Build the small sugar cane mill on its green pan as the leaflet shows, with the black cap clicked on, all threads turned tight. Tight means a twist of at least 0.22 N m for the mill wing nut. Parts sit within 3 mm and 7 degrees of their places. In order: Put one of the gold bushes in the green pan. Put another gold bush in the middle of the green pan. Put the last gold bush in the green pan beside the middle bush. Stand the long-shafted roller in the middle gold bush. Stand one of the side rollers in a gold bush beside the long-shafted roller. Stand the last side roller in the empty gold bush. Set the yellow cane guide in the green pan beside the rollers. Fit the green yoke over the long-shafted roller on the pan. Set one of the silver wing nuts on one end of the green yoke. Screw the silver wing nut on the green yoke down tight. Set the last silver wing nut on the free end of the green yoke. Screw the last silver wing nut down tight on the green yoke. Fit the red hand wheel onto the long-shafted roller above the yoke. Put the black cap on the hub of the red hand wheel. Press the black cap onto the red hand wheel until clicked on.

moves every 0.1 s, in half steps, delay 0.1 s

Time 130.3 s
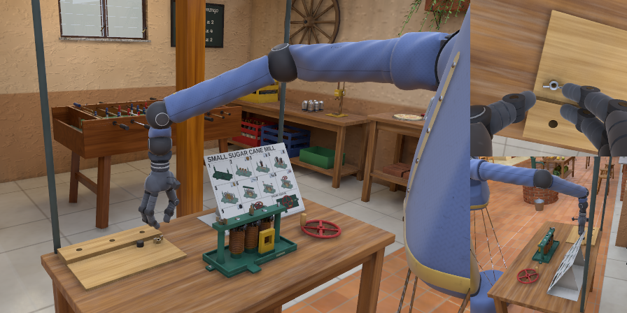C515 R441648575499600500436499423032t500472677i515527678m485527678e540515587

R500508498
R500520498500498500500
R500538496
R500546496
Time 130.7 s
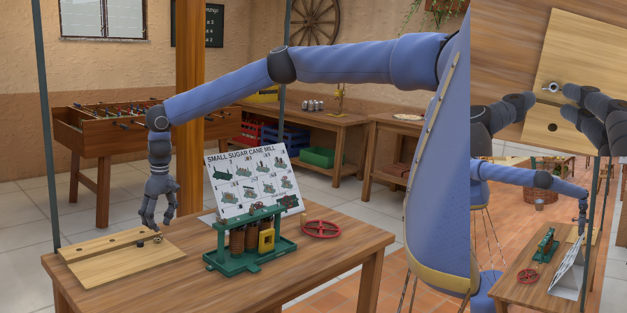C515 R441653575499600499437499423032t500472677i515527678m485527678e539518586

R502550496
R502544496
R500530498
R502518496e484514486
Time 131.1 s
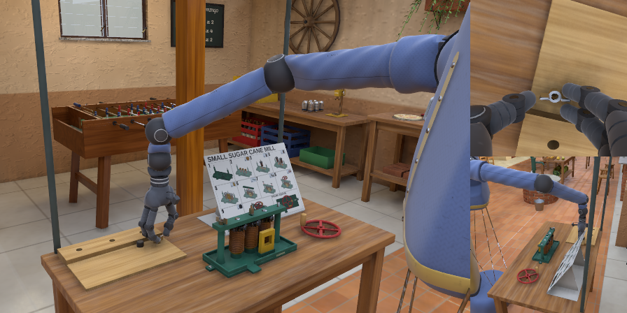C515 R441663575500600499437499423032t500472677i515527678m485527678e537524584

R502506498e485504488
Re493508493
hold
hold
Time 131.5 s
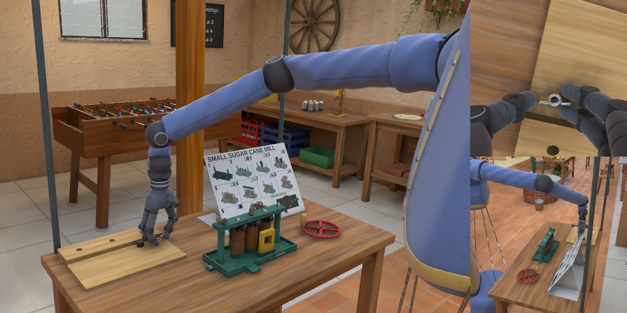C515 R441664575499600499436499423032t500472677i515526678m485526678e537524584

Rt500504500i500497500m500496500
Rt500511500i500490500m500489500
Rt500503499i500498500m500498500
Rt500506497i500497499m500498499
Rt500508496i500498498m500498498
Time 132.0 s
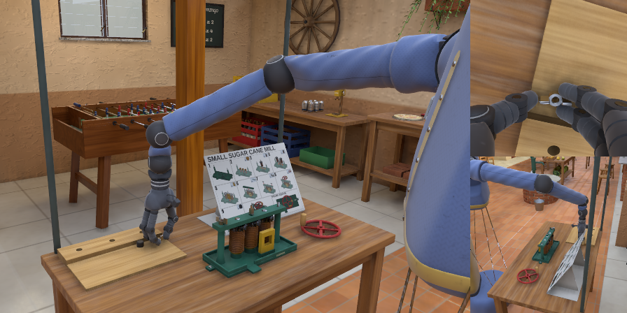C515 R441664575499600499436499423024t500475677i515521677m485521677e537524584

hold
Rm500498499
hold
R498498496500498500500
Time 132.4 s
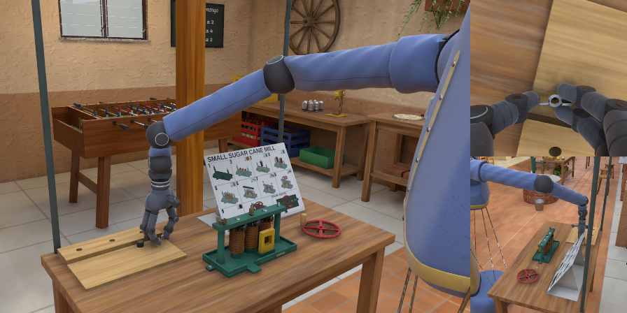C515 R442664575500600500436499423022t500476676i515520676m485519676e537524583

hold
hold
hold
R504484497
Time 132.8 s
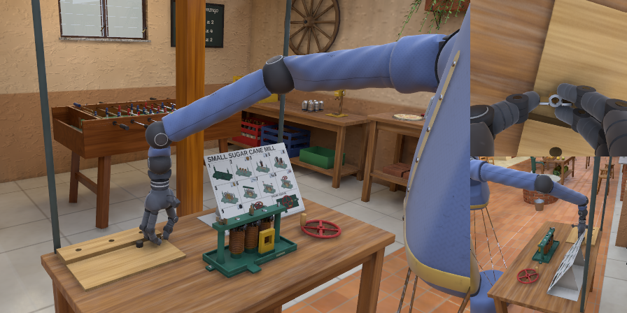C515 R441664575500600499437499422020t500477676i515520676m485520676e537524583

R514472500502500502500
R534460502507500511500t500506499i500496500m500497500
R556456505510500517500t500505499i500494499m500496499
R574454507515500526500m500495499
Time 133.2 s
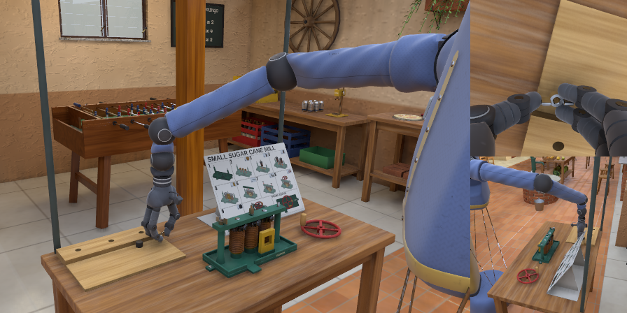C515 R446659576495600503437499422018t500480675i515521677m485520676e547519592

R580454506520498533500t500506498i500493498m500494499
R590456505522498535500e628478572
R594454503524498533500e625478563
R598454504523500529500e621486553
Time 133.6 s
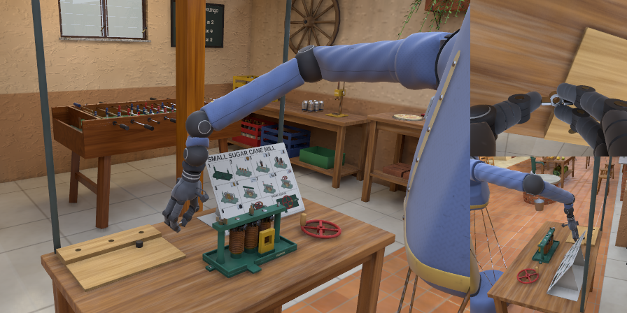C515 R462650578473595517438496421017t500480675i515520677m485518677e573513607

R602456504521500523500i500493498e616494544
R604458508518500516500e609492535
R602458508515500508500
R600460508510500501500
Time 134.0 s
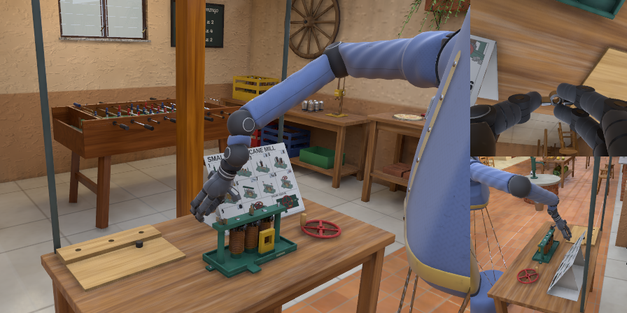C515 R483640580459586530439498421017t500480675i515520677m485518677e596511615

R600460508505500493500
R602460510498500486500e581474514
R600462510490502479500
R600464510485502474500
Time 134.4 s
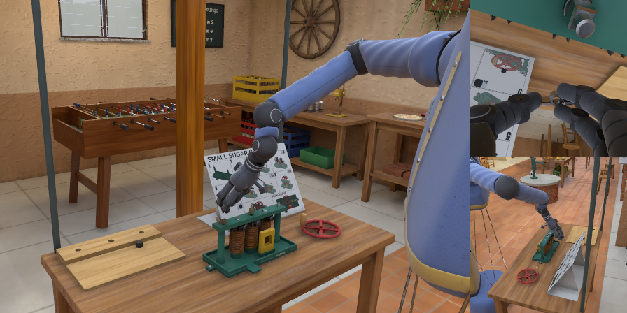C515 R504632582463587531439503421017t500480675i515520677m485518677e614506618

R600466510480500467500
R601468512472500464500
R599470512468500462500e570486500
R591476511468500466500e553488498
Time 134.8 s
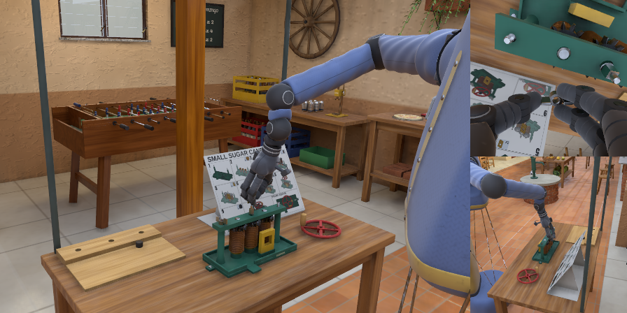C515 R526626583482597516440502420017t500480675i515520677m485518677e630503618

R578484507473500471500
R558492503480500480500
R542500501
R524500499
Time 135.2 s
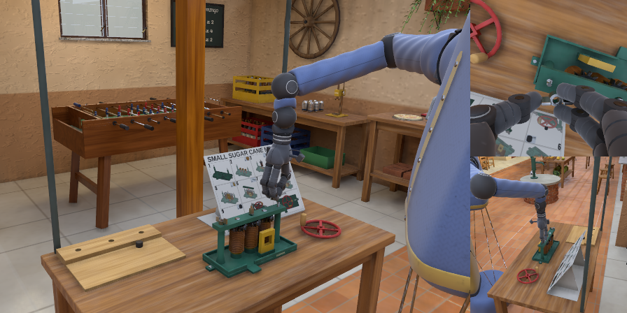C515 R540624584498600500441499420017t500480675i515520677m485518677e638503618

R512500497498500496500
hold
hold
R500496498
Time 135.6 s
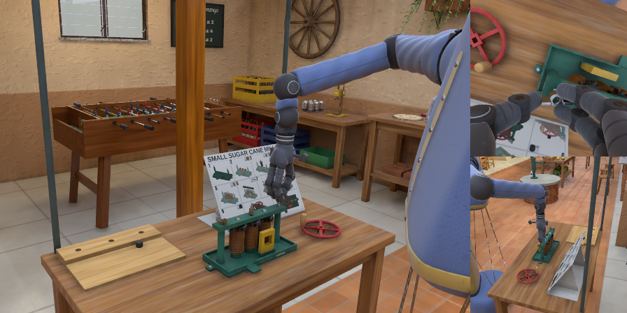C515 R543624584500600499441499420017t500480675i515520677m485518677e638503618

R502498498500500502500
R502500498497500506500
R502502498493500507500
R500502498493500507500
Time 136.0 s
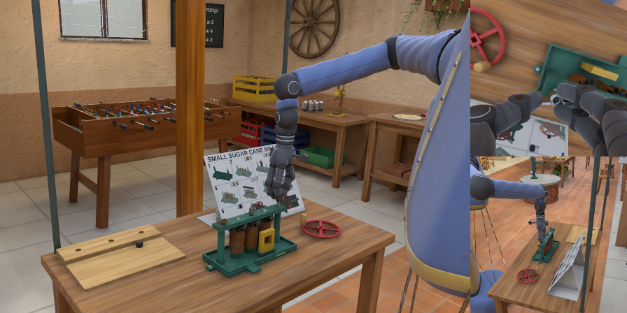C515 R543625584497600497441495420017t500480675i515520677m485518677e642504618

R500504498493500507500
R500504498493500507500
R502504498
R502506498
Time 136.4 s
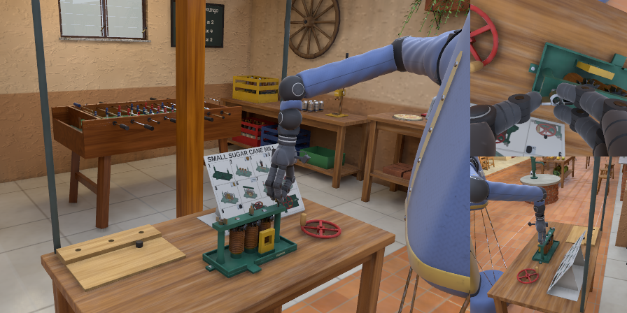C515 R542626584493599492441490420017t500480675i515520677m485518677e646505617

R500508498500500502500
R500508498
R502506498
R502506496t500504499m500497499
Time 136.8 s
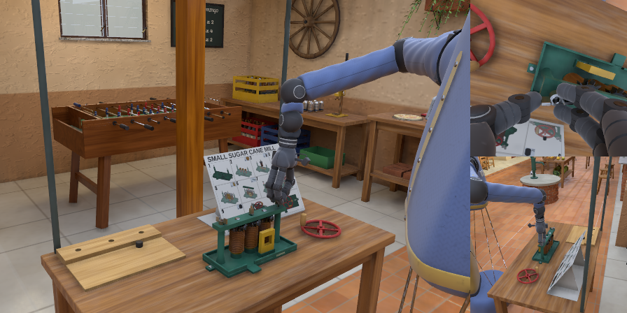C515 R542629585492599492441489420016t500480675i515520677m485518677e647506617

R500504496t500503500i500494498m500498499
hold
Rt500504499i500493498
Rt500505498m500497499
Rt500506498i500492497
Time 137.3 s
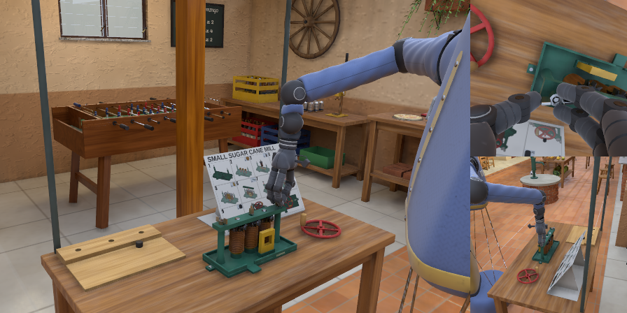C515 R542629584492599492441489420017t500479676i515520677m485517676e646506617

R502500498500516500500
R504500497500542500500i500491497m500496499
R505498495500566500500e510502501
R505498493500582500500
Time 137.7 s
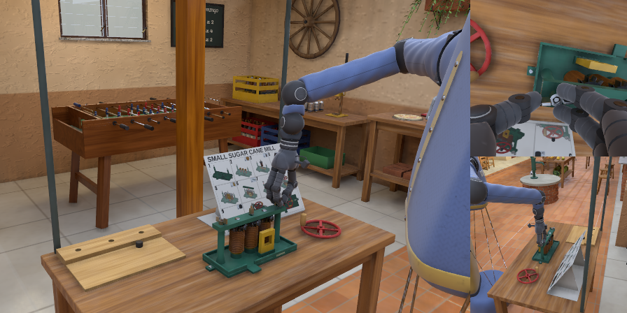C515 R543629584491599494422489438016t500480676i515520677m485517676e648507617

R503500490500590500500
R503500490500592502500
R501498490502592502500e490498503
R499498492500592500500e480496502
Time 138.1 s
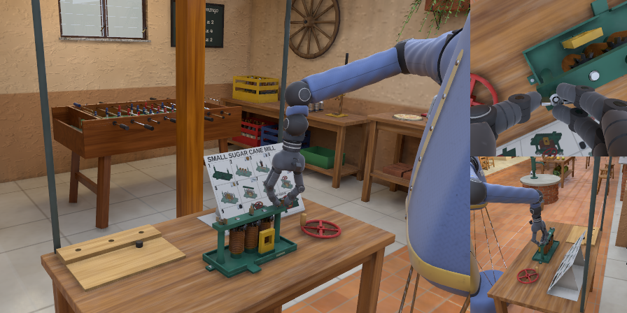C515 R544630582489599501401489497016t500479676i515519677m485516676e647507617

R497498492500590500500e473498505
R497500492500582500500e471500503
R497500494500570500500t500508498m500499500e473498503
R498498498500546500500
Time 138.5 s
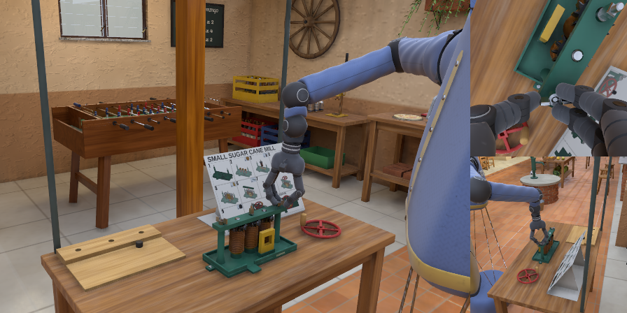C515 R543630581492599507415490552016t500478676i515518677m485515676e641506618

R500498498502520500500
hold
hold
R502496498
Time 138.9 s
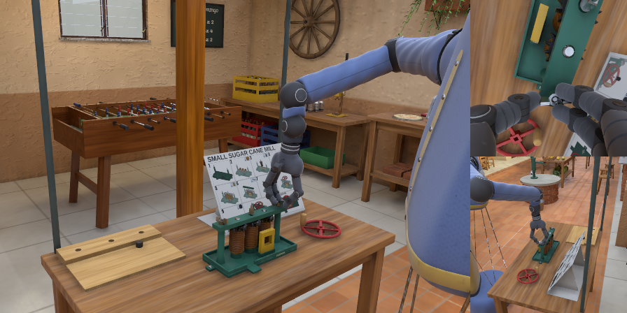C515 R543629581493599508420489559016t500479676i515518677m485515676e640506618

hold
R500498498
hold
R500496496
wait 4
Rt500504499i500496499m500499500
Rt500501500i500499500m500499500
Rt500499500i500501500m500501500
R502498498t500497500i500503500m500503500
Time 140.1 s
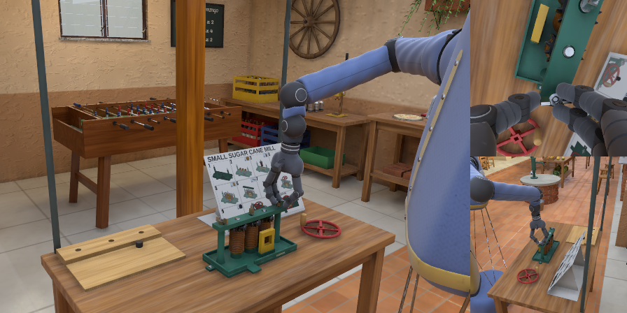C515 R543629581493599508420489559018t500477677i515520677m485516677e639506618

Rt500496500i500504500m500505500
Rt500493500i500508500m500510501
Rt500486500i500519500m500521501
Rt500487500i500522500m500517501
Ri500520500
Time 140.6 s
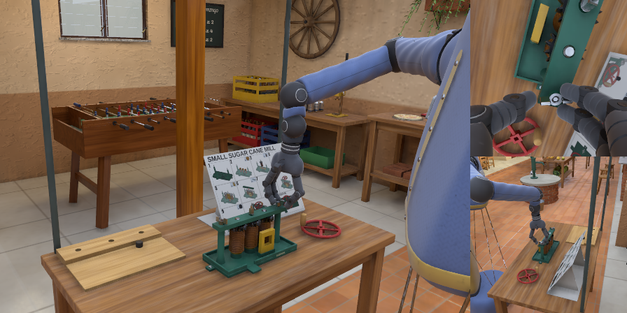C515 R543629581492599508420489559041t500467677i515531677m485530678e640506618

Ri500506500
Ri500497501
Ri500494501
hold
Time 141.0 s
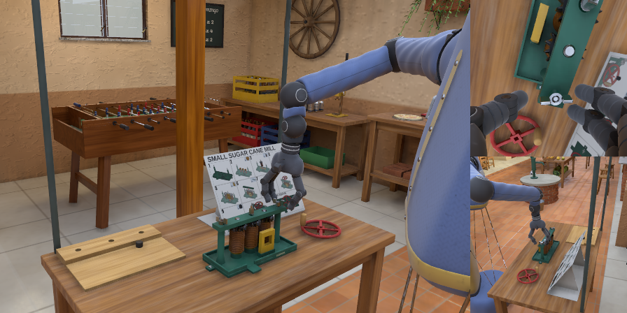C515 R543629581492599508420489559055t500461677i515540678m485537678e640506618

hold
R498496498498500500500i500499500
R498498502496500498500
R496498503495500493500
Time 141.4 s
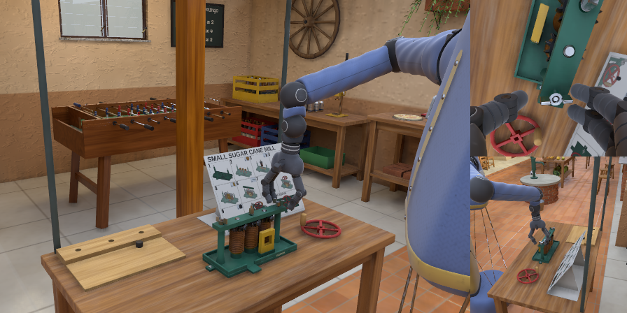C515 R543629581493599507420490559054t500461677i515538678m485537678e639506618

R494498503493500491500
R494496501491500491500
R498494502493500493500
R498494500497490496500
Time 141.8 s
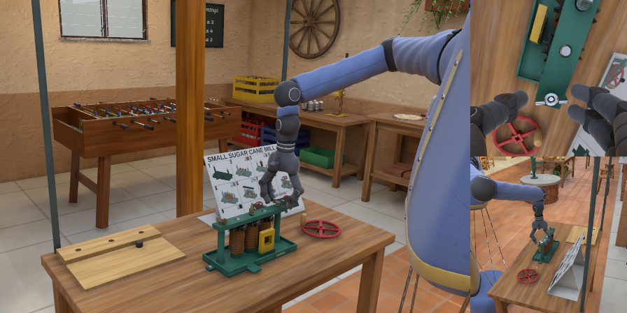C515 R542629582499600501419498559054t500461677i515538678m485537678e636505618

R500496498498466498500
R502496498500438498500
R502496500500418500500e502496498
R500496500500406500500
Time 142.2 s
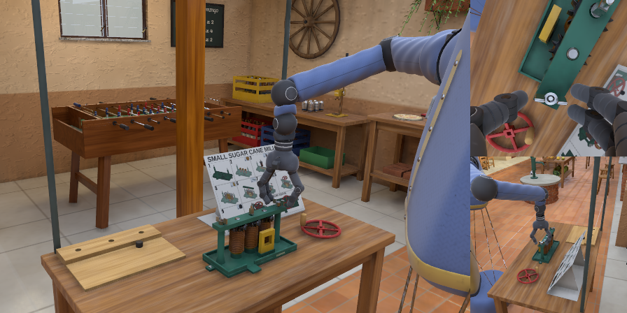C515 R542629582500600500405500532054t500461677i515538678m485537678e635505618

R500496498500404500500
R500498498502404500500
R500498500502402500500e504496500
R500496500500406500500
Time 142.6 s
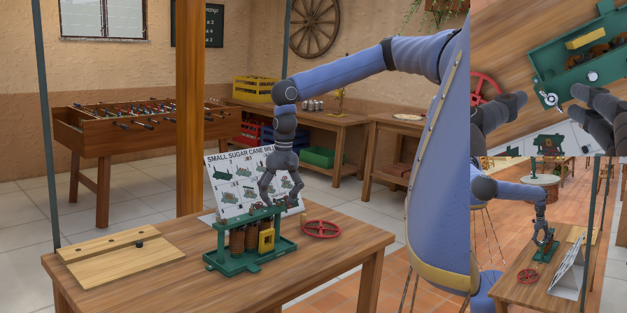C515 R542629583500600500407500464054t500461677i515538678m485537678e635504618

R500496500500418500500
R502498498502436500500
R500496498502464500500
hold
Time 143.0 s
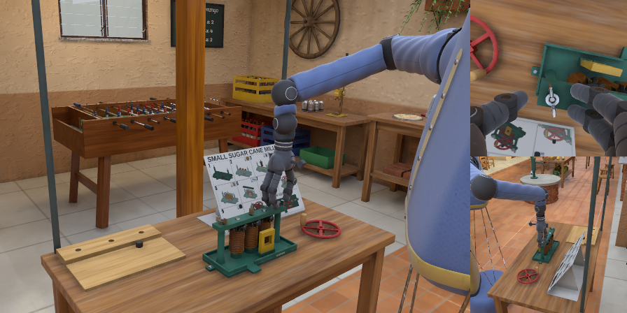C515 R542629583499600500439500421054t500461677i515538678m485537678e636504618

R500496496500498500500
hold
hold
Rt500506500i500495500m500495500
hold
